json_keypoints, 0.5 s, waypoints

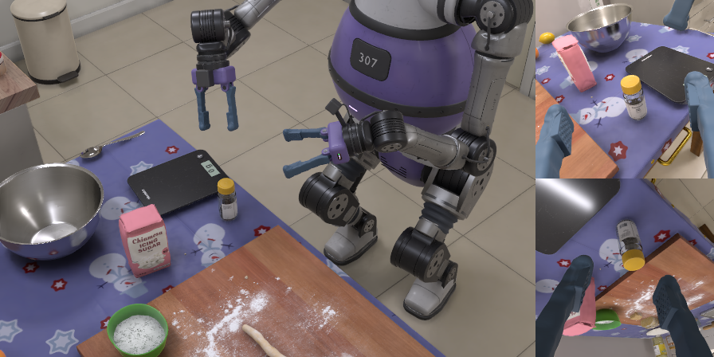R 582 -88 190, 28 36 -89, -34 90 26, 57. L 545 90 183, 66 -71 -26, -73 -69 3, 100. Camera 1427 929 1184, -52 -54 -66, -70 71 -3
{"right": {"points": [547.6, -130.6, 296.7, 594.7, -122.2, 180.2, 568.6, -52.9, 199.8]}, "left": {"points": [465.7, 175.5, 213.3, 501.0, 49.3, 184.7, 588.2, 131.6, 180.5]}}

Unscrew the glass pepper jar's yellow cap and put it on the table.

{"right": {"points": [633.9, -35.4, 269.3, 638.9, -69.1, 148.1, 636.2, 7.3, 150.8]}, "left": {"points": [515.8, 108.6, 165.1, 552.7, -14.0, 125.0, 637.9, 70.4, 124.7]}}
